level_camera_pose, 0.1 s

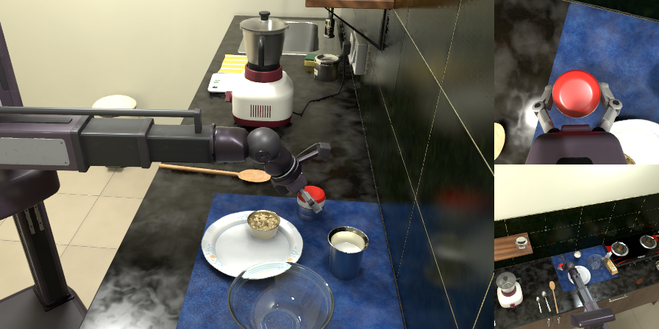R 148 633 863, 59 80 12, 20 0 -98, 61. Camera 1523, 0 53 85, 100 0 0
R537658466559580512520500402061

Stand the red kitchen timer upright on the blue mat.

R537659465559580512520501402070
